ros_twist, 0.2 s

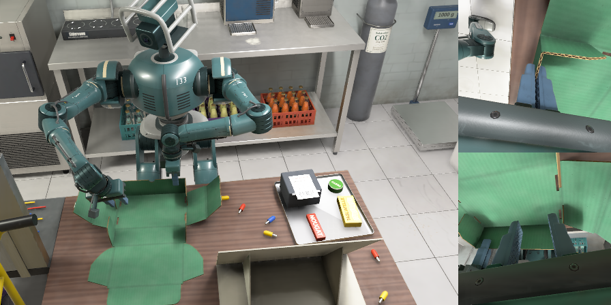R 511 -150 112, -37 21 -91, -2 -98 -21, 36. L 371 27 62, 1 0 -100, 100 0 1, 2. Base. Camera 1497 157 1132, -77 4 -64, 6 100 0

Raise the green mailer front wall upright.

right_twist: {linear: {x: -0.002, y: -0.114, z: -0.028}, angular: {x: -0.35, y: 0.39, z: 0.15}}
right_gripper: {position: 0.036}
left_twist: {linear: {x: -0.096, y: -0.002, z: 0.004}, angular: {x: 0.00, y: 0.00, z: 0.00}}
left_gripper: {position: 0.000}
cmd_vel: {linear: {x: 0.000, y: 0.000}, angular: {z: 0.00}}
